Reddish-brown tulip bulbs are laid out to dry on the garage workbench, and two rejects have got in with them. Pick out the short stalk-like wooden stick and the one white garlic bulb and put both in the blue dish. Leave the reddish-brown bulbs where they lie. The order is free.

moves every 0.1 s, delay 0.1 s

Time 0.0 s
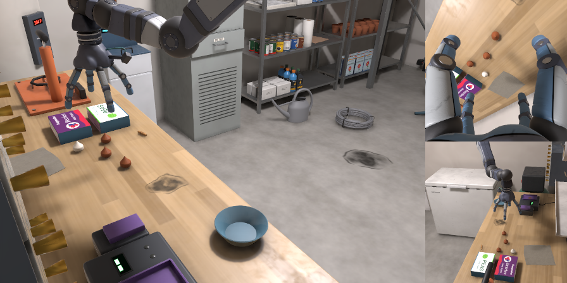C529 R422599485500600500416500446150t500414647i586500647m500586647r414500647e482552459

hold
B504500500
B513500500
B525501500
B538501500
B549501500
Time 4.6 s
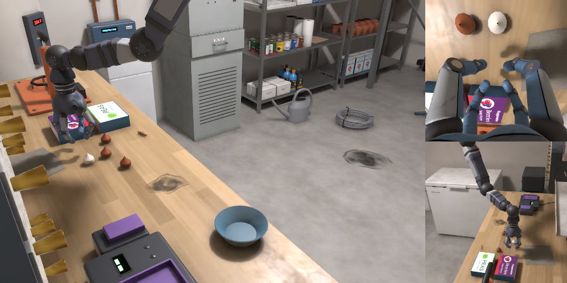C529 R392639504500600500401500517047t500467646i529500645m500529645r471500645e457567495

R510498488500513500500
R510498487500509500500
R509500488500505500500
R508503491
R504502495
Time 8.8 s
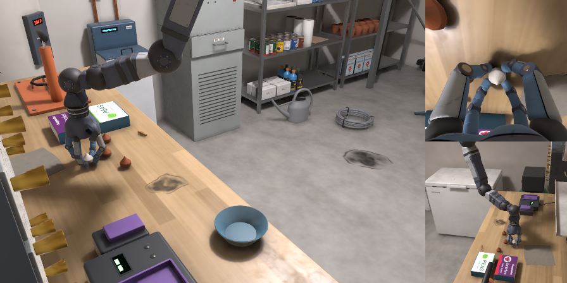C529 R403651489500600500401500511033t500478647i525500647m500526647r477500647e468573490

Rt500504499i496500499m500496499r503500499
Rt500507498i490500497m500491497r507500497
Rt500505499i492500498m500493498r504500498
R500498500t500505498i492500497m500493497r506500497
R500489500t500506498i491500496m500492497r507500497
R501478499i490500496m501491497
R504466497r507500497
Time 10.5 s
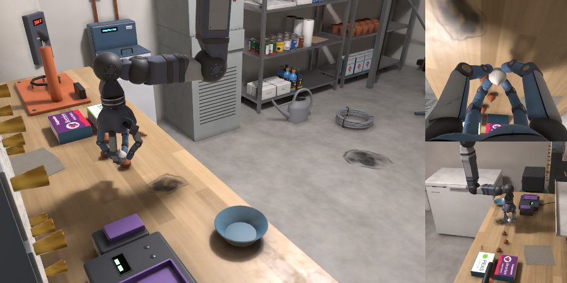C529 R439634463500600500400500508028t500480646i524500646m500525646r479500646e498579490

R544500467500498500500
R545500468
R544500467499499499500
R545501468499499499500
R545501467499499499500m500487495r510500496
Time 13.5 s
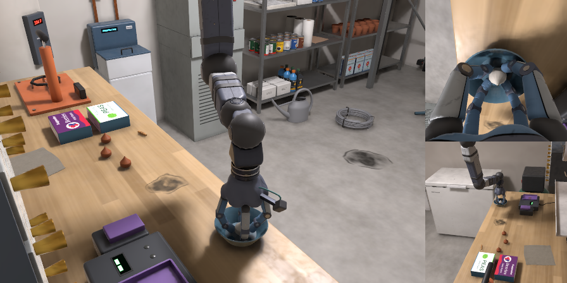C529 R517649408500600500400500501029t500480646i524500647m500525646r479501646e504577474

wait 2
R500500500
hold
Rt500503499i495500498m500495498r503500499
Rt500501500i499500500m500499500r501500500
Rt500499500i501500500m500501500r499500500
hold
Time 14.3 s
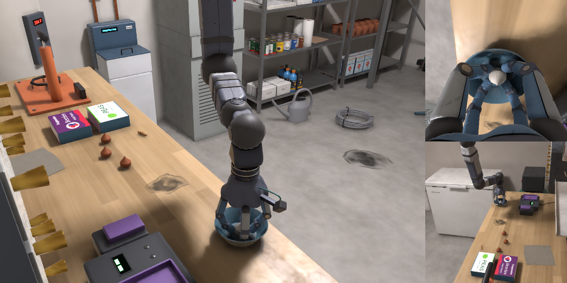C529 R517649409500600500400500501031t500479647i525500647m499526647r478500647e504577474

Rt500499500i501500500m500501500r499500500
Rt500499500i501500500m500501500r499500500
Rt500498500i502500500m500502500r498500500
Ri503500500
Rm500500499
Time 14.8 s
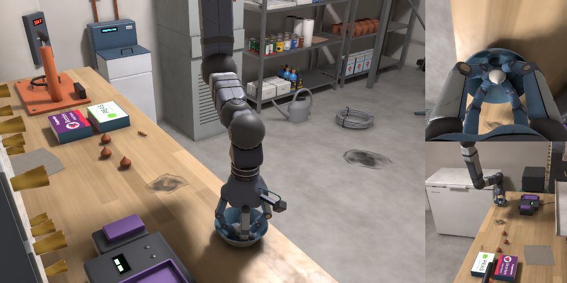C529 R517649409500600500400500501035t500477646i525500647m499528647r476500647e504577474

Ri503500500m500499500
R500495499m500498500
R500485499m500498500
R500476500t500498500i499500500r499500500
R500471501i498500500
R500472500t500498500
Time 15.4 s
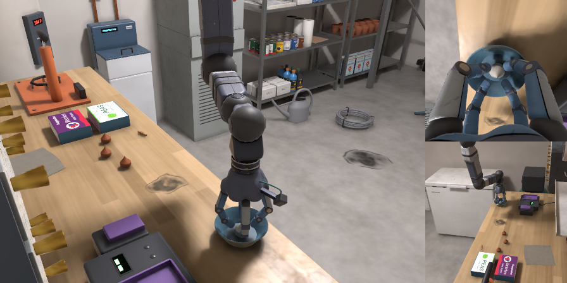C529 R517643408500600500400500501034t500476646i528500647m499526646r475500647e504577474

R500477500m501500500
R500485500
hold
hold
hold
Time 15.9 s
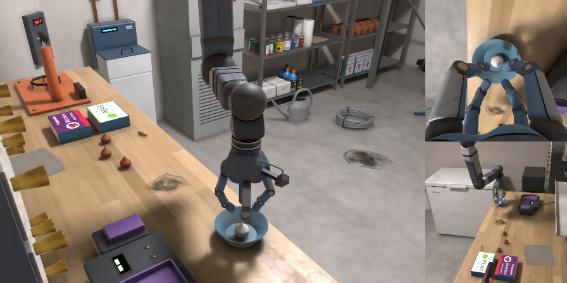C529 R517633409500600500400500501036t500474646i527500647m500526646r475500647e504577474

hold
hold
R501500499
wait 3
Rt500499500r499500500
Rt500491503i512500503m500508503r486500504
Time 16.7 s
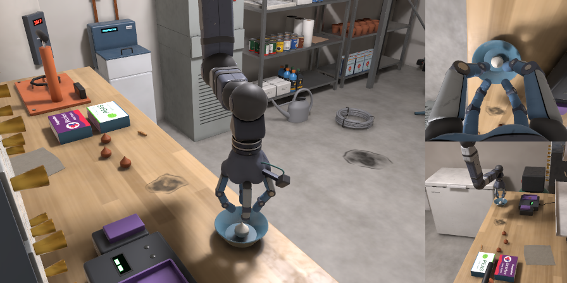C529 R517633408500600500400500501036t500474646i527500647m500526646r475500647e504577474

Rt500475506i540500505m500528506r456500504
Rt500455503i566500495m500543503r431500494
Rt500452498i566500486m500547498r429500481
Ri545500483m500536494r452500479
Rt500482495m500521495
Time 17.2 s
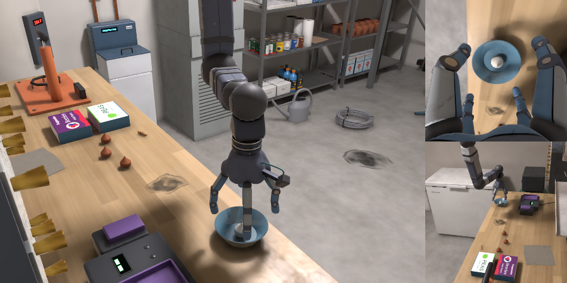C529 R517633408500600500400500501131t500425650i593500644m500571651r403500642e504577474

Rt500492497i513500491r489500491
Ri509500493
Ri507500494
R497500503t500508500i505500496m500498500
R488500511500499500500t500512500m500494500
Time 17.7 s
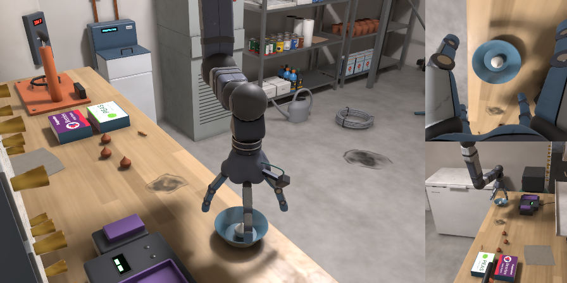C529 R517633408500600500400500501150t500413646i612500631m500585647r386500629e504577474

R477501520500497500500t500513500m500491500
R467501528500496500500t500510500m500490500
R462501533500496500500t500507500m500490500
R459501536500496500500t500505500m500489500
R459501537500496501500t500504500m500489500
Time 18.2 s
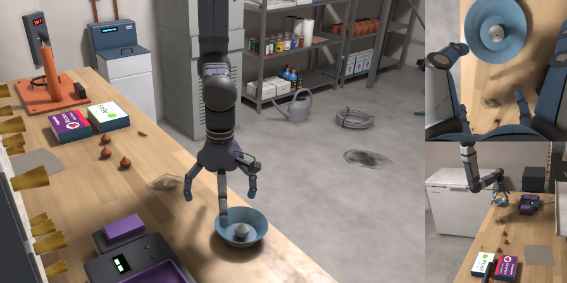C529 R502634421501600500400501495125t500431647i615500629m500572647r386500629e501579486

R460501537501495501500t500505500m500489500
R460501537501495501500t500506500m500489500
R460501537500496501500t500507500m500489500
R461501539500496501500t500507500m500489500
R463501540500495501500t500508500m500488500
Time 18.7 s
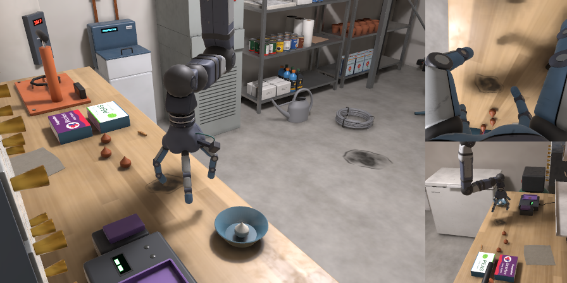C529 R479634443501600499401501486097t500440647i615500629m500553647r386500629e507578504

R464501541501495501500t500508500m500488497
R465502542501496501500t500507500m500488493
R466502543501496501500t500507500m500488490
R468501545501495501500t500509500m500489489
R469501546501495501500t500510496m500490492
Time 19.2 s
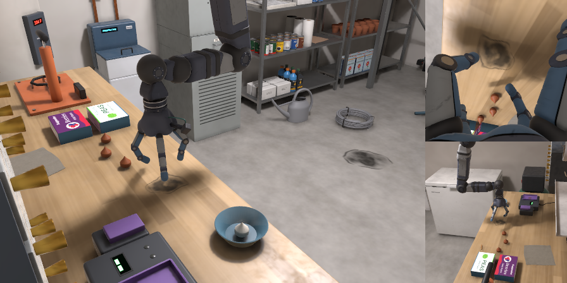C529 R461635466501600499403501477066t500452647i615500629m500534637r386500629e517576501

R472501548501496501500t500511492m500490496
R474501549501496501500t500511488m500492498
R476501551501495501500t500511489
R478501552501495501500t500510494
R481501553501496500500t500508498
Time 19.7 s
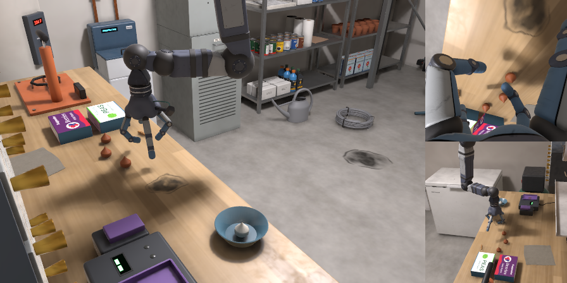C529 R448635492500600499405500469038t500470633i615500629m500524632r386500629e515578491

R484501553502496500500t500506499m500499500
R484501554502495500500t500503500
R484501553501495500500t500494502i499500501m500496499r500500501
R484501552501496500500t500502500i500499500m500499500r499500500
R486503548501496500500
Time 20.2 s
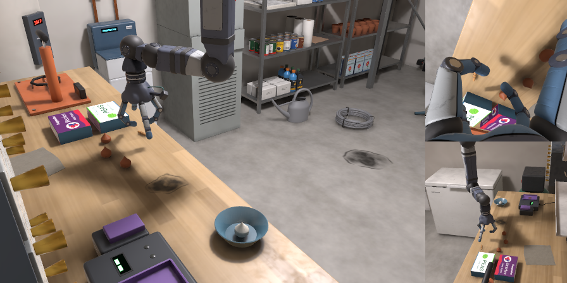C529 R440636519500600499408500461033t500472634i614500629m500522632r385500629e500579491

R488507541501497500500m500502501
R490510531501498500500
R495512518i500501500
R497511508
R499507502
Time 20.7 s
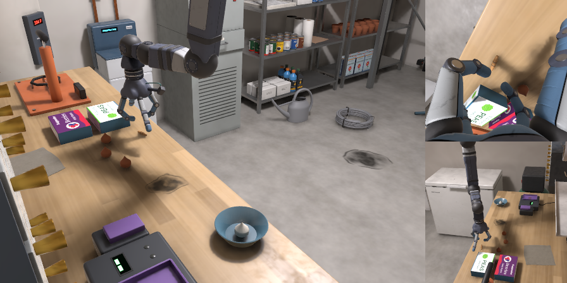C529 R437641533500600499409500458030t500477633i615500629m500523633r385500629e492578496

hold
hold
hold
hold
R501512502m500499500
R503525504t500501499m500497498r501500500
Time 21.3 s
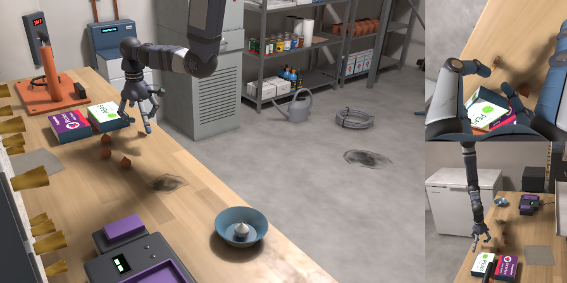C529 R436642533500600500409500458030t500477633i615500629m500523633r385500629e492578497

R503530503t500503498i496500504m500494497r503500502
R501528501t500501500i500499500m500499500r500500499
R500521500t500502499i498500502m500497499r499500499
R500514500t500499501i502500498m500502501r493500494
Rm500502501
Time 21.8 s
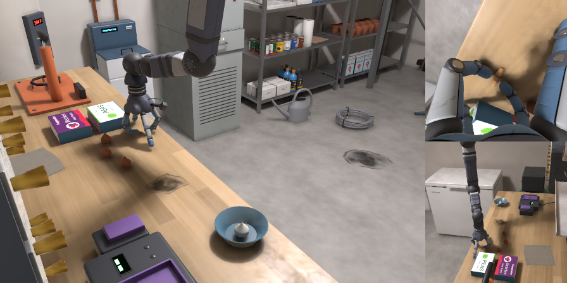C529 R437655535500600500409500458024t500479631i613500630m500519631r390500634e491578498

R500502500r496500496
Ri502500498
Rt500499502i503500497m500502502
Rt500500502i502500498m500501502
Rt500504501m500497501
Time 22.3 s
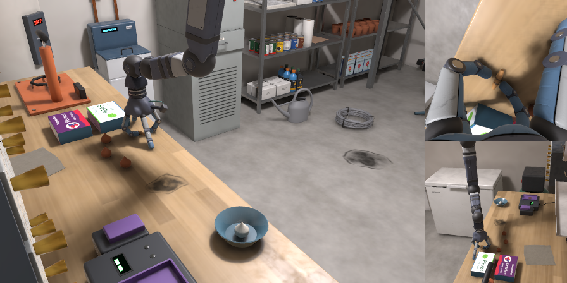C529 R437656535500600500409500458025t500479632i612500631m500520631r385500629e491578498

hold
Rt500504501m500496501
R501502499t500503501m500496501
Rt500503501m500496501
Rt500504501m500496501
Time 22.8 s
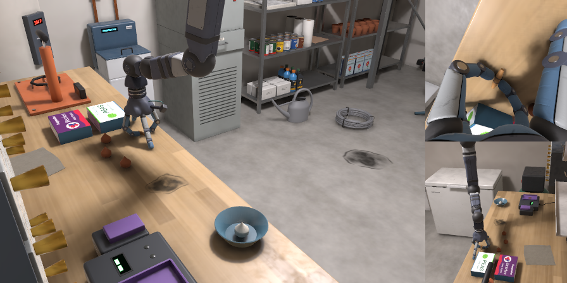C529 R437656535500600500409500458013t500485632i612500632m500515632r385500629e491578498

R501502499500500500500t500504501m500496501
Rt500499501m500500501
Rt500500499i502500498m499498498r502500502
R502501499t500501498i499500501m499496497r505500504
R502492499t500502499i496500503r506500505
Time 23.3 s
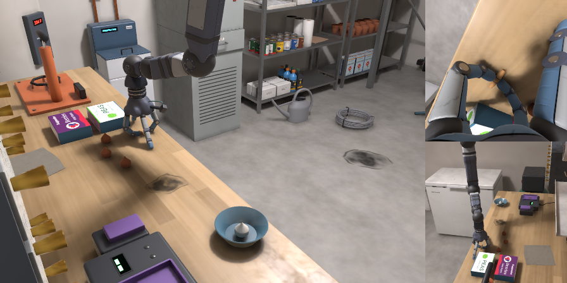C529 R437656535500600500409500458009t500487632i611500632m500513632r386500629e491578498

R501481500i495500504r506500505
R499466500i496500503r506500505
R501458497i495500503r506500505
R504462483500502500500i496500503r507500505
R509472467500504500500t500502499i495500503r506500504
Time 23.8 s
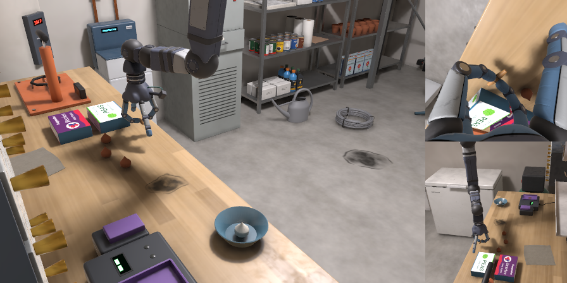C529 R438639532500600500409500459007t500488631i604500638m500511631r396500638e494578495

R512485453500505499500i495500503
R514495448499505499500i497500502r503500502
R514500445499506500500i497500502m500497499r503500502
R515501445499506500500i497500501
R515500445499506500500i498500501
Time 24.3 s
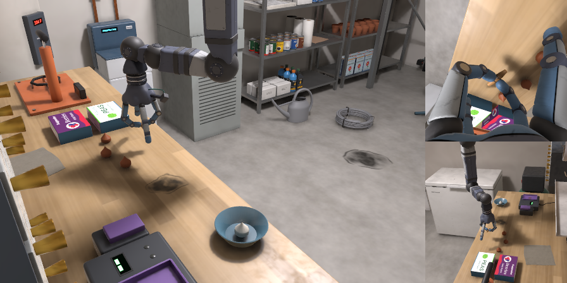C529 R444636508500600501405500468006t500489631i599500641m500511631r401500641e506579489

R515500445499506500500i499500500
R517500445499506500500i499500500
R520501446499506500500
R523501448499505500500
R525500449499505500500
